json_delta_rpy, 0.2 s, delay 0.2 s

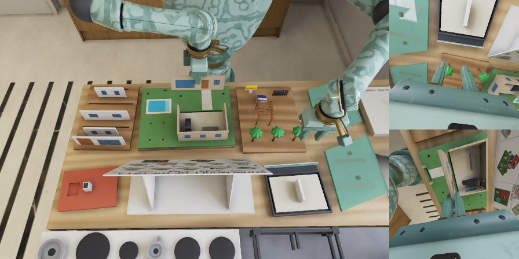R 351 -27 215, 0 -4 -100, 99 15 0, 5. L 500 338 172, 0 0 -100, 11 -99 0, 36. Base. Camera 915 48 878, -49 -8 -87, -13 99 -2

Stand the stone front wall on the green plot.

{"right": {"position": {"x": -0.6, "y": 3.3, "z": -41.3}, "grip": 0.00}}
